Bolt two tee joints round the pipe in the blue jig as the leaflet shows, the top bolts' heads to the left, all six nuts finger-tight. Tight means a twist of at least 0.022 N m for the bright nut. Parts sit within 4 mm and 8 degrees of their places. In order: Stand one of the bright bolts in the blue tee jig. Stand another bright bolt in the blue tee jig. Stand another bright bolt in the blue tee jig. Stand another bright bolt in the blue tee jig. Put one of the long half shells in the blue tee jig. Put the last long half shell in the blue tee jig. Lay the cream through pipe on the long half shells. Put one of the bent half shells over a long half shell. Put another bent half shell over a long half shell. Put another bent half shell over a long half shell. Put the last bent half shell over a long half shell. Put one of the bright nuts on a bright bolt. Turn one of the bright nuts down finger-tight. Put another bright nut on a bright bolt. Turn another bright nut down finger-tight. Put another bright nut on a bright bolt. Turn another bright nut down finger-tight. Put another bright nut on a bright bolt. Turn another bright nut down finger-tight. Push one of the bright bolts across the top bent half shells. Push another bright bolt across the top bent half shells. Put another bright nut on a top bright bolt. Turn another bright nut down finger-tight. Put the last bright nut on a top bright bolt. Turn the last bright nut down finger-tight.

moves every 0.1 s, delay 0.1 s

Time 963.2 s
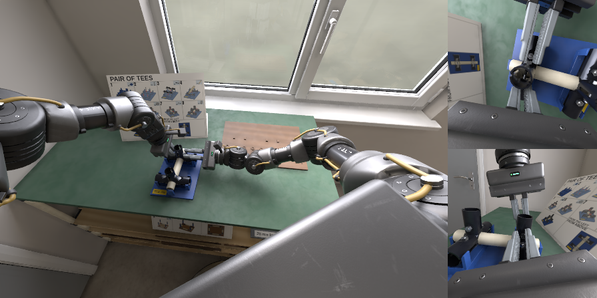C550 R462645363401500512511465593013e580606340 L450647366511596524488526404008e416550301

R500499501468500504500
R500499502447500506500
R501500503438500507500
R501500502441500507505e504508493
R501500501468500504500
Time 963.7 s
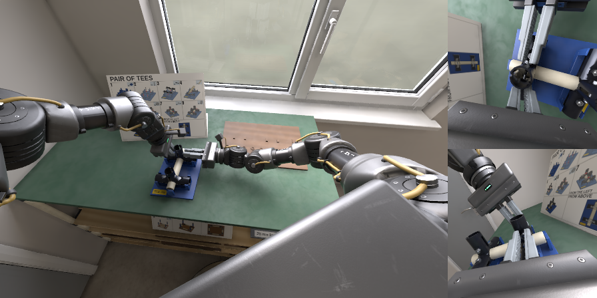C550 R462644364401500512512516598010e581608338 L450647366511596524488526404008e416550301

R500500500499500500500
R500500499531501496500
R500499497552501494500
R500499496562500493500
R500500497559499493494
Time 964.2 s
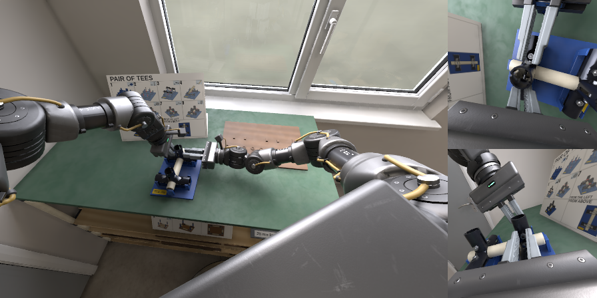C550 R462644364401500512512496599015e581608338 L450647366511596524488526404008e416550301

hold
R500500500501500500500
R500500501468500504500
R500499502448500506500
R501500502438500507500
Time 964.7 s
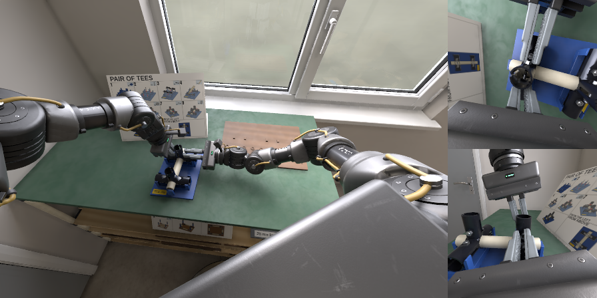C550 R462644364401500512511483598009e580606340 L450647366511596524488526404008e416550301

R501500502441501507505e504508492
R501500501467501504500
R500500500500500500500
R500500499532500496500
R500499497552500494500
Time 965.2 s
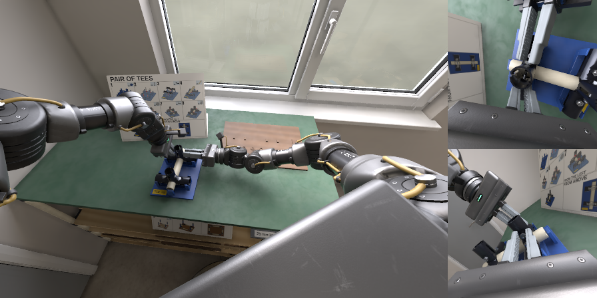C550 R462645364401500512511535593014e581609337 L450648366511596524488526404008e416550301

R500499497562500493500
R500500497558500494495
R499500499533500496500
R500500500500500500500
R500499501469500504500
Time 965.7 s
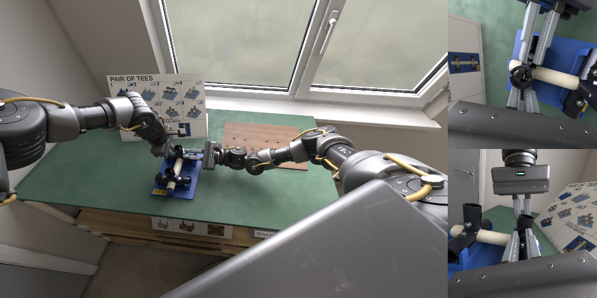C550 R462645363401500512511458590010e579606340 L450648366511596524488526404008e416550301

R501499502448500506497
R501500502438500507500
R501500502442500507506e504508493
R501500501467500504500
R501500500499500500500
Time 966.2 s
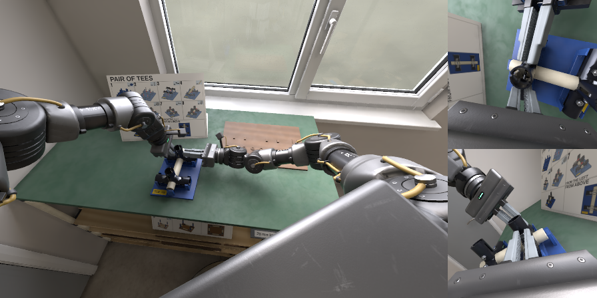C550 R462645364401500512511541590013e581609337 L450648366511596524488526404008e416550301

R500500499531500496500
R500499497552500494500
R499499497562500493500
R500500497559500494494
R500500498533500497500
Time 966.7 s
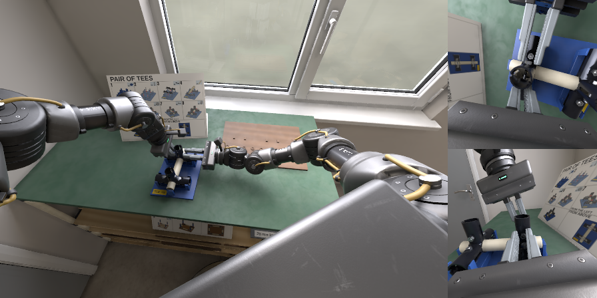C550 R462645364401500512512475596015e580607339 L450648366511596524488526404008e416550301

R501500499505500499500
R500499500493500501500
R500500500495500501497
hold
hold
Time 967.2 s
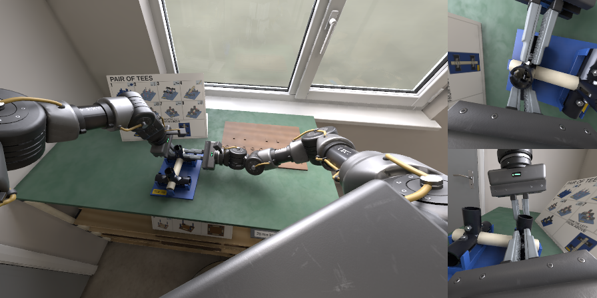C550 R462645363401500512511463592009e579606340 L450648366511596524488526404008e416550301

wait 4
R499500500
hold
hold
R499499501476500502500
R500499502451500505500
R500500502437500507500
R500500502441500507506e503509493
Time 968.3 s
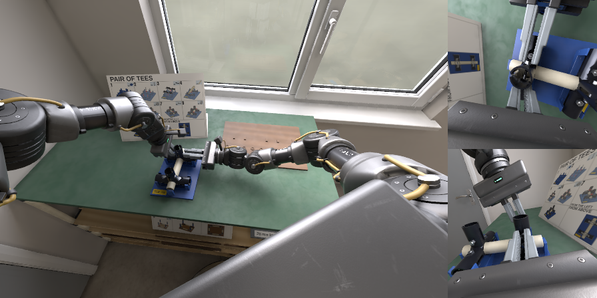C550 R462645364401500512512504599009e580607339 L450648366511596524488526404008e416550301

R500500501467500504500
R500500500499500501500
R500499499532500497500
R500499498552500494500
R499499497562500493500
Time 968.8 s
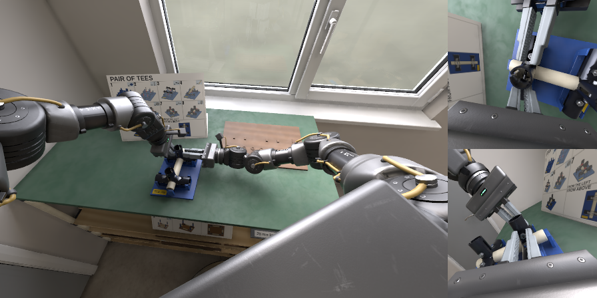C550 R462645364401500512512518598015e581609337 L450647366511596524488526404008e416550301

R500500497559500493494
hold
R500500500501500500500
R500499501469500504500
R500499502448500506500e504507494
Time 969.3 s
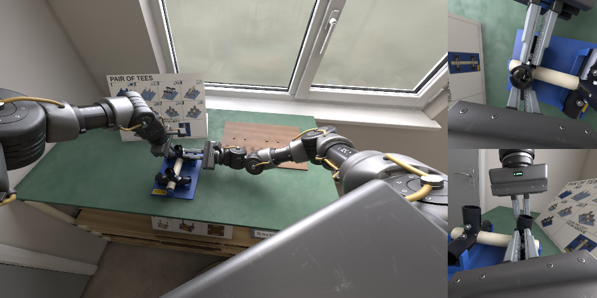C550 R462645363401500512511460591010e579606340 L450647366511596524488526404008e416550301

R501500502439500507500
R501500502442500507505
hold
R500500500499500500500
R500499498532500496500
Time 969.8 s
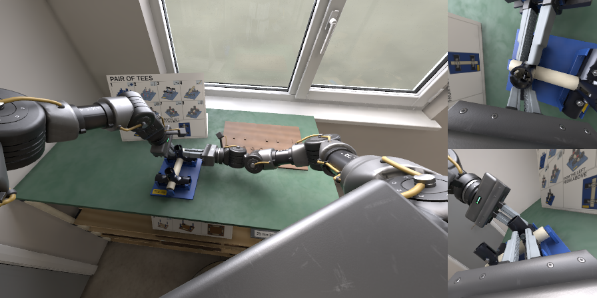C550 R462645364401500512510544589014e581610337 L450647366511596524488526404008e416550301

R500499498553500494500
R500500497562500493500
R500500497559500493494e492489510
R500500498533500496500
R500500500501500500500
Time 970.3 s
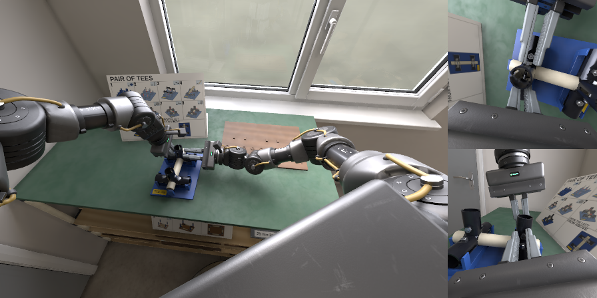C550 R462645363401500512511459590010e579606340 L450648366511596524488526404008e416550301

R500500501468500504500
R500500502448500506500
R500500502439500507500
R500500502441500507505
R500500501467500504500
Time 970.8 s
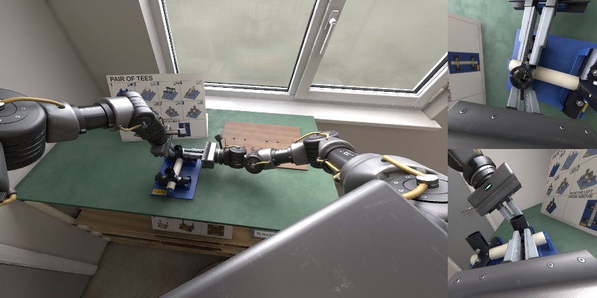C550 R462645364401500512512515598009e580608338 L450648366511596524488526404008e416550301

R500500500499500500500
R500499499532501496500
R500499498552501494500
R500500496562500493500e493488511
R500500497559500493495
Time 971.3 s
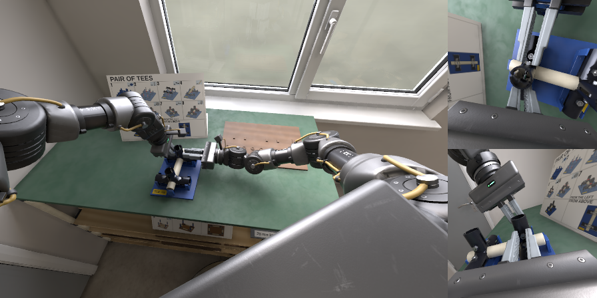C550 R462645364401500512512496599014e581608338 L450648366511596524488526404008e416550301

R500500499533500496500
R500499500501500500500
R501499501469500504500
R501500501448500506500
R501500503438500508500
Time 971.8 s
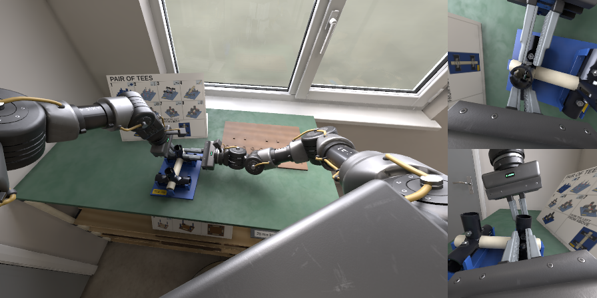C550 R462645364401500512512473595014e579606340 L450647366511596524488526404008e416550301

R501500503442500507510
R501500501468500504504
R500499500500500500500
R500499498531500496500
R500499498552500494500
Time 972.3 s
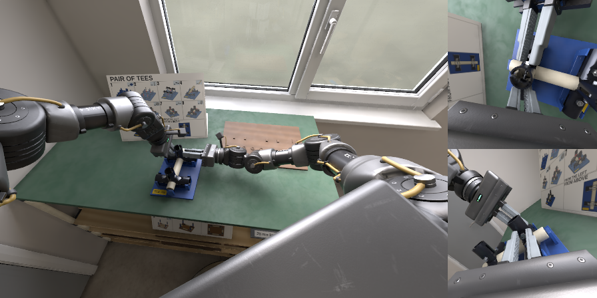C550 R462645364401500512511535593015e581610337 L450647366511596524488526404008e416550301

R500500497562500493500e493488511
R500500497559500493494
R500500498533500496500
R500500499501500500500
R500499501468500504500
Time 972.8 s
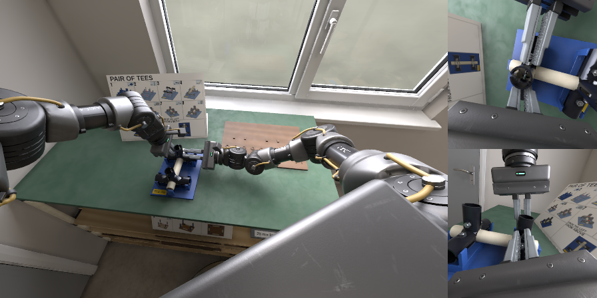C550 R462645363401500512511457590009e579605341 L450647366511596524488526404008e416550301

R500499502448500506500
R500500503438500507500
R500500502442500507505
hold
R500500500499500500500
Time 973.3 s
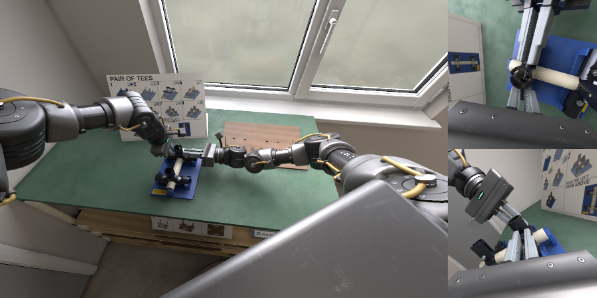C550 R462645365401500512511541590009e581609337 L450647366511596524488526404008e416550301

R500499498531500496500
R500499498552500494500e495489509
R500500497562500493500
R500500498559500494495
R500500498533500497500
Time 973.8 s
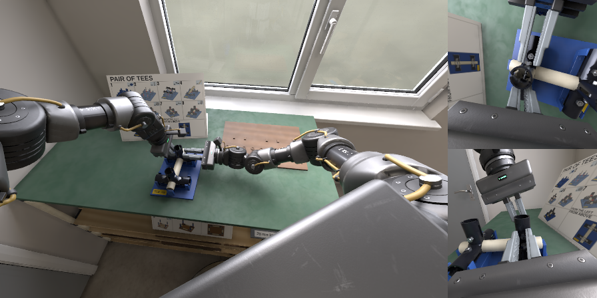C550 R461645364401500512512475596014e580607339 L450648366511596524488526404008e416550301

R500499499501500500500
R500499501469500503500
R501499502449500506497
R501500502438500508500
R501501502441500507505e504509492
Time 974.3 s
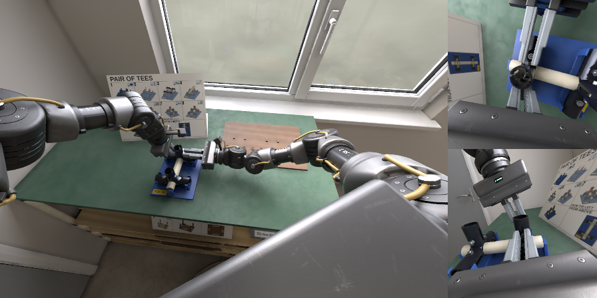C550 R461645364401500512512504599009e580607339 L450648366512596524488526404008e416550301

hold
R500500500499500500500
R500499498531500497500
R500499497552500494500
R500499497562500493500
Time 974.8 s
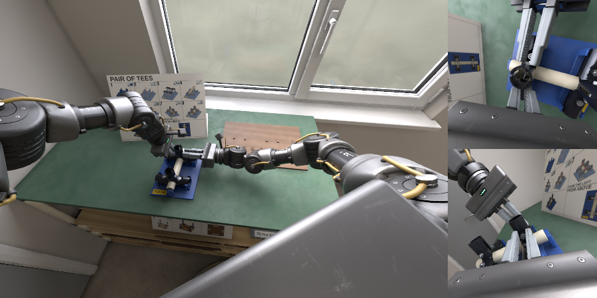C550 R462645364401500512511518598014e581609338 L450648366511596524488526404008e416550301

R500500498559500493495
R500500499533500496500
R500500500501500500500
R500499501469500504497
R500499502448500506500e504507494
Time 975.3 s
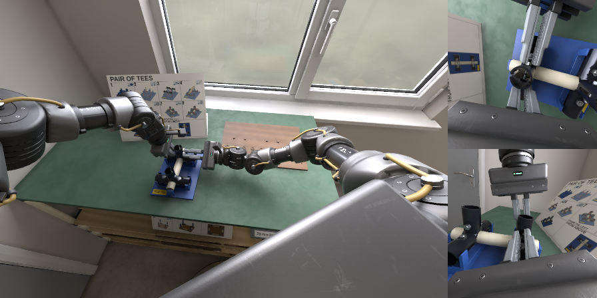C550 R461645364401500512511465593009e579606340 L450648366511596524488526404008e416550301

R500500502438500507500
R500500502442500507506
R500500501468501504500
R500499500499501500500
R501499498531500496500
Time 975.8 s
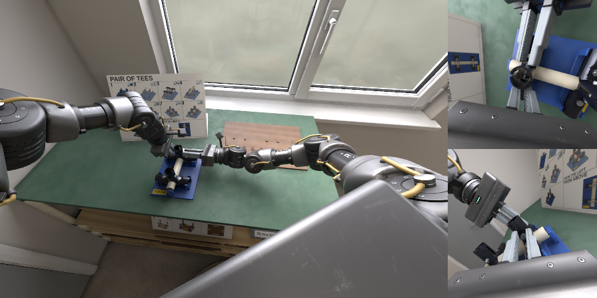C550 R461645364401500512511543590015e581610337 L450648366511596524488526404008e416550301

R501499498548500495500
R501500498538500496500
R500500499516500498500
hold
R500500500500500500500
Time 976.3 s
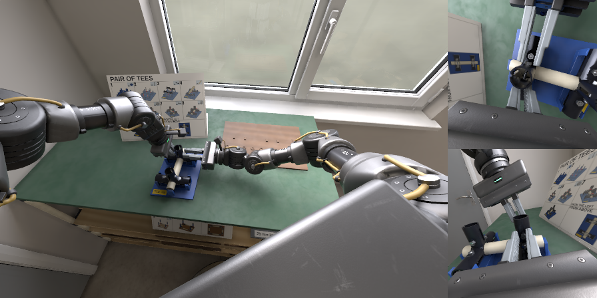C550 R462645364401500512512494599015e580608339 L450648366511596524488526404008e416550301

hold
R500500499513500499500
R500500498537500496500e495492507
R500500498539500495494
R500499500516500498500
R500499501483500502500
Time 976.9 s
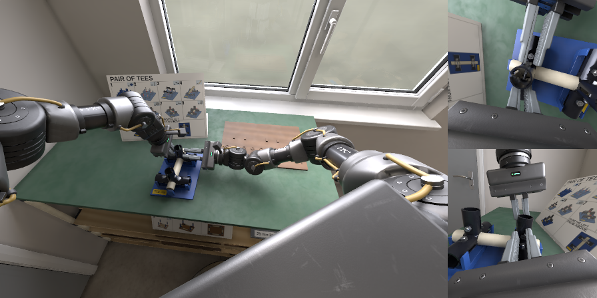C550 R462645363401500512511464593015e579605341 L450647366511596524488526404008e416550301

R500499502457500505500
R500499502442500507500
R500500502437500508500
R501501502453500506505
R500500500483500502500
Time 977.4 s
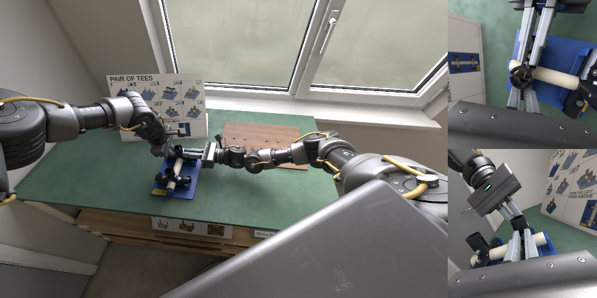C550 R461644364401500512512526596010e581609337 L450647366511596524488526404008e416550301

R500500499516500498500
R500499498543500495500
R501499498558500493500e494488511
R500499497563500493500
R500500498547500495494
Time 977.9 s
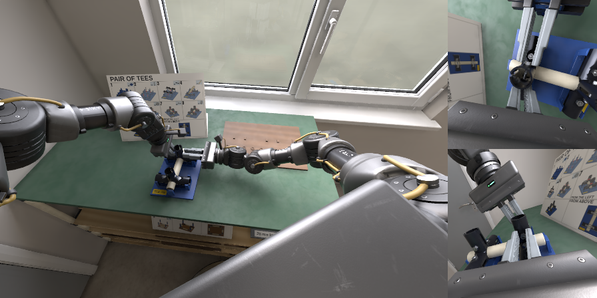C550 R462645364401500512512496599015e580607339 L450647366511596524488526404008e416550301

R500501499518500498500
R500500500484500502500
R500499501457500505500
R500499502441500507500
R500500502436500507500
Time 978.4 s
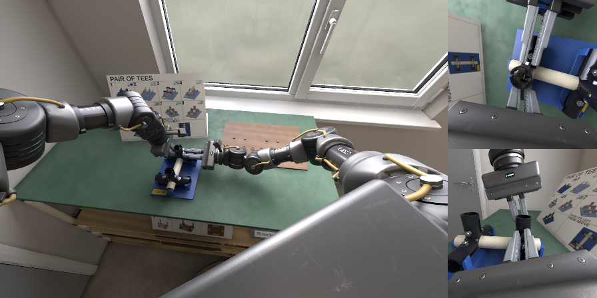C550 R461645364401500512512482598010e579607339 L450647366511596524488526404008e416550301

R500500502453500505505
R500500500483500502500
R500499499517501498500
R501499498543500495500e496490509
R501499498558500493500
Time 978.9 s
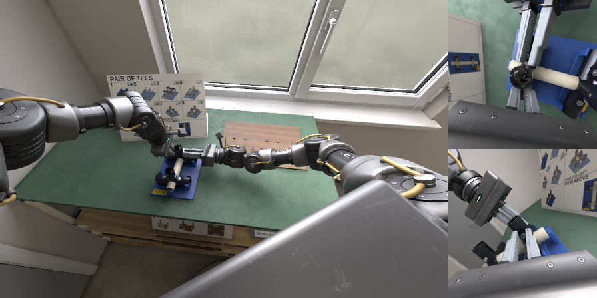C550 R461645364401500512511534593014e581610337 L450647366511596524488526404008e416550301

R500500498563500493500
R499501497547500495495
R500500499517500498500
R500499501484500502500
R501499502457500505500
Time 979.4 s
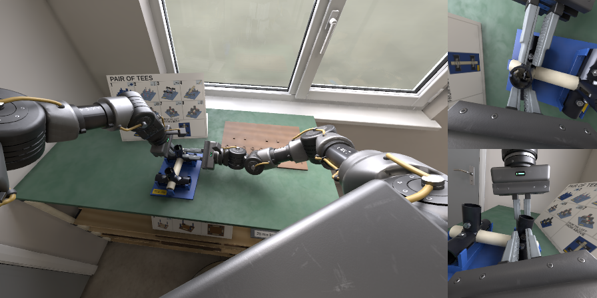C550 R461644363401500512511457590014e579605341 L450647366511596524488526404008e416550301

R501500502442500507497
R501501502436500507500
R501501502453500506506
R501500500483500502500e500501499
R501500499516500498500
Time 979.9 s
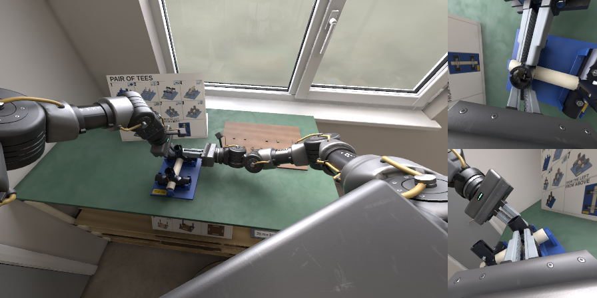C550 R461645365401500512511541591009e581610337 L450647366511596524488526404008e416550301

R500499498543500495500
R500500497558500493500
R499499497564500493500
R500500498547500495494
R500500499518500498500
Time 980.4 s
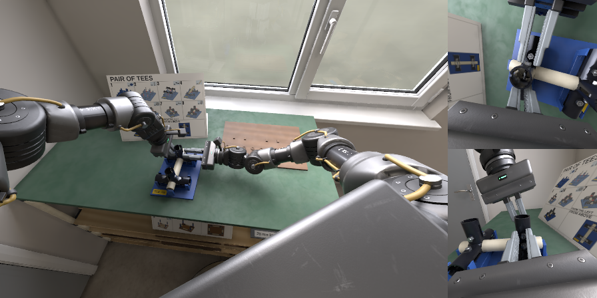C550 R461645364401500512511474596015e579606340 L450648366511596524488526404008e416550301

R500499500483500502500
R500499501457500505500
R500499502442500507500e504508493
R500500503437500508500
R500500502453500506505
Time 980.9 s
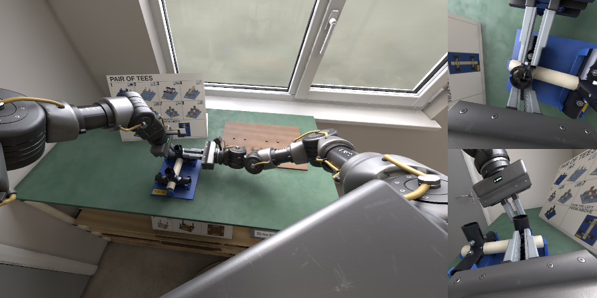C550 R461645364401500512512504599010e580608338 L450648366511596524488526404008e416550301

R500500500483500502500
R500499499516500498500
R500499498543500495500
R501500497558501493500
R500500497564500493500
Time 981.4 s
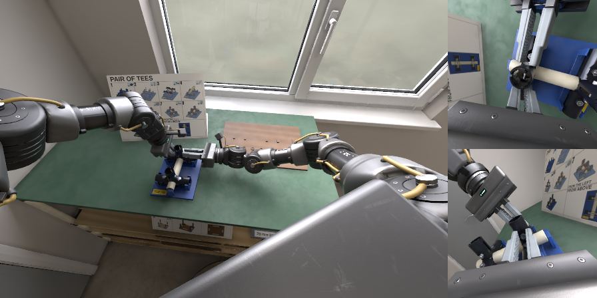C550 R461645364401500512511528595015e580609338 L450648366511596524488526404008e416550301

R500500498547500495494
R499500499517500498500
R500500500484500502500
R500499501457500505500e503505496
R500499502442500507500
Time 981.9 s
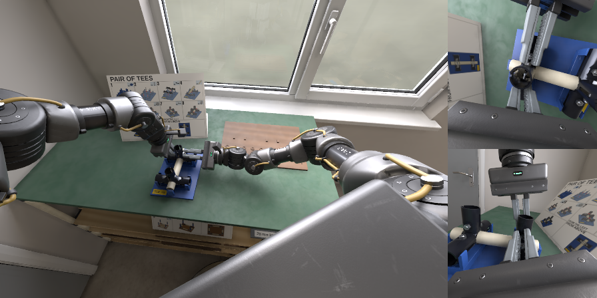C550 R461645364401500512511466593009e579606340 L450648366511596524488526404008e416550301

R500500502436500507500
R500500502453500506505
R500500500483500502500
R500499499517500498500
R501499498543500495500
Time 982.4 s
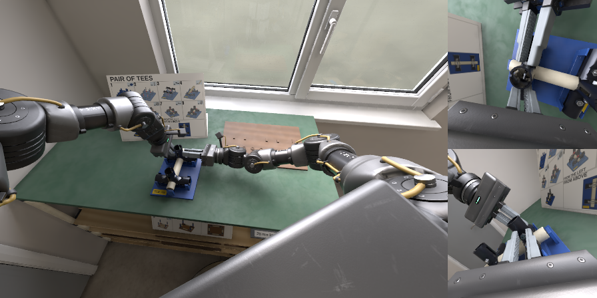C550 R461645365401500512511543589014e581610337 L450648366511596524488526404008e416550301

R501500497558500493500
R500500497563500493500
R499500498548500495495
R499500500517500498500
R500499501484500502500e500500500
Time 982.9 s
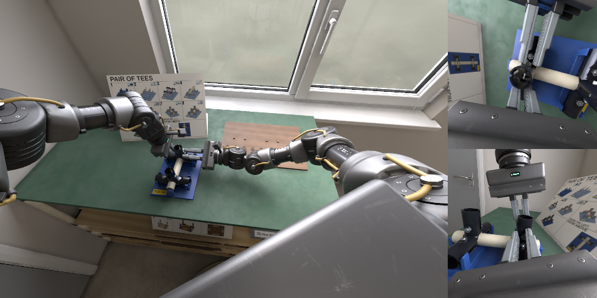C550 R461645363401500512511460591014e579606340 L450648366511596524488526404008e416550301

R501499502457500505497
R501499502442500507500
R501500502437500508500
R501500502452500506506
R501500500483500502500
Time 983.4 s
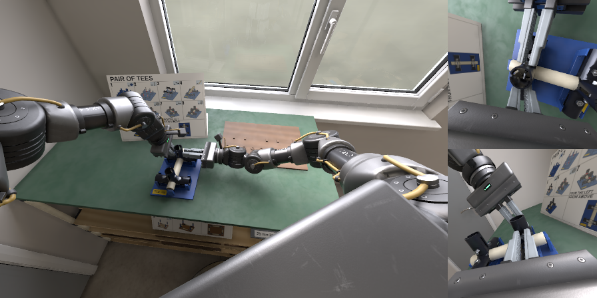C550 R461645364401500512511526596009e580609338 L450647366512596524488526404008e416550301

R501499499517500498500
R501499498543500495500
R500500497558500493500
R499500497563500493500e492489511
R499500498548500495494
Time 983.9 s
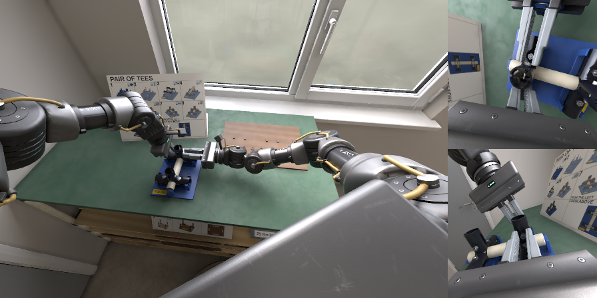C550 R462645364401500512512496599015e580607339 L450648366511596524488526404008e416550301

R499500500517500498500
R500500500483500502500
R500499501457500505500
R500500502442500507500
R500500502437500507500
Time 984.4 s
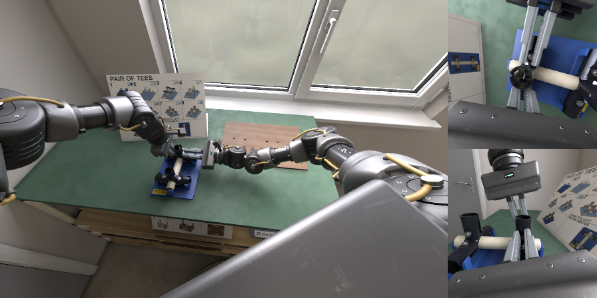C550 R461644364401500512512483598010e579606340 L450647366511596524488526404008e416550301

R501501502449500506500
R500500501473500503500
R500500500
hold
hold
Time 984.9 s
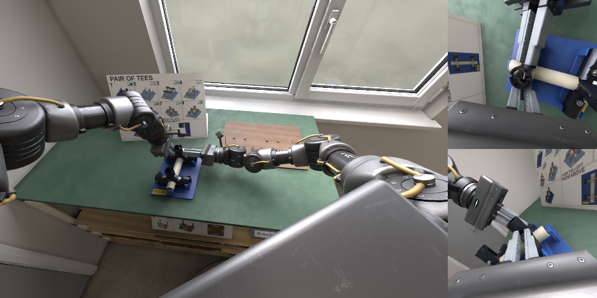C550 R461644365401500512510549587010e581610336 L450647366511596524488526404008e416550301

R500499499507500499505
R500499499517500498500
R501499498536500496500e497492506
R501500497552500494500
R500500497562500493500
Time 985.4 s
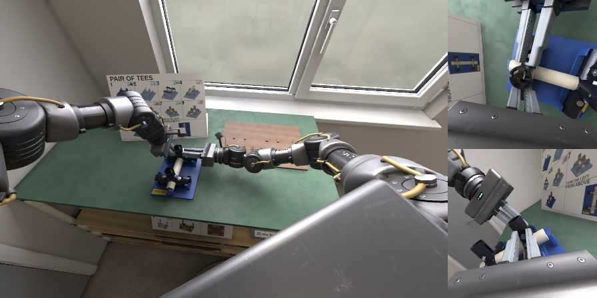C550 R461644364401500512512527596015e581609338 L450647366511596524488526404008e416550301

R499500497559500494494
R499499499533500497500
R500500500500500500500
R500500501468500503500
R500500502448500506500e504506495
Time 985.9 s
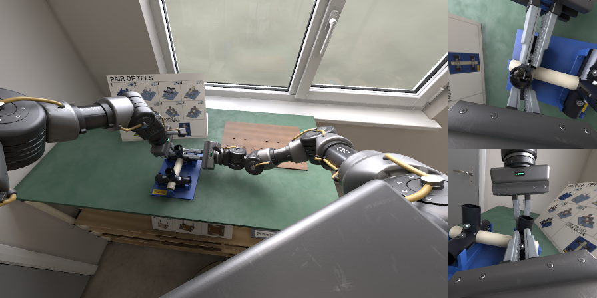C550 R461645364401500512511460591010e579606340 L450648366511596524488526404008e416550301

R500500502439500507500
R500500502442500507505
R501500501468500504500
R501500499500500500500
R501499499532500496500
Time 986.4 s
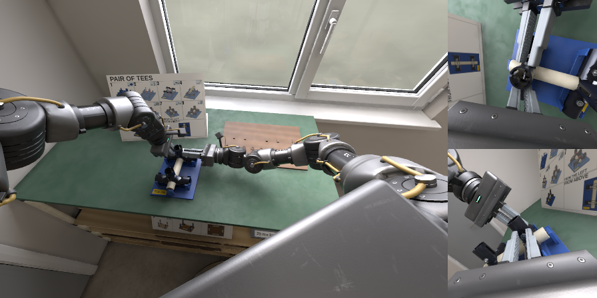C550 R461645364401500512511542590015e581610337 L450647366511596524488526404008e416550301

R500499498552500494500
R500499497561500493500
R499501497558500493495
hold
R500500500501500500500
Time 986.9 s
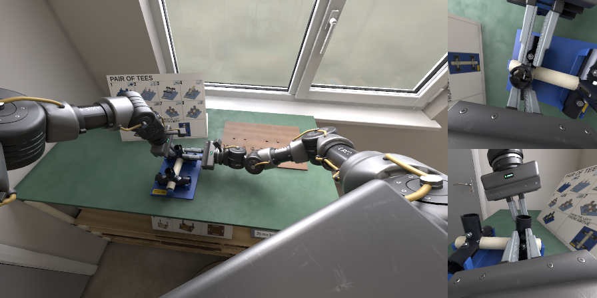C550 R461644364401500512511466593014e579606340 L450647366511596524488526404008e416550301

R500499501469500504500
R501499502448500506497e504507494
R501500502438500507500
R501501502441500507506
R501501501467500504500
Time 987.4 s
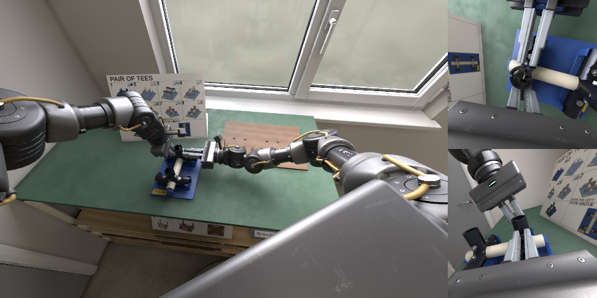C550 R461644364401500512512504599009e580608338 L450647366511596524488526404008e416550301

R501500499500500500500
R501499498532501496500
R500499497552500494500
R500499497561500493500
R499500498558500494494e491490510
